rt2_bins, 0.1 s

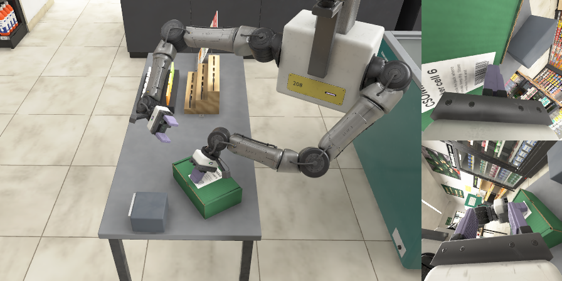R 449 -395 224, 47 88 0, 44 -23 -87, 60. L 482 -264 88, 51 -27 -82, 72 -38 58, 0. Base. Camera 1305 299 1108, -65 -40 -65, -52 85 0

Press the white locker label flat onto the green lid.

0 128 128 128 128 128 128 1 126 129 138 128 128 128 254 128 128 128
